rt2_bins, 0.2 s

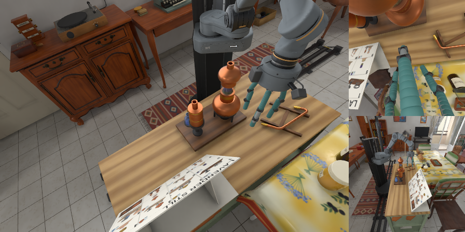R 595 158 196, 16 -16 -98, -92 35 -20, 81. Base. Camera 989 10 722, -57 -22 -79, -15 98 -16

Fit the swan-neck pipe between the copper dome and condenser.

0 122 151 116 132 134 157 93 128 128 128
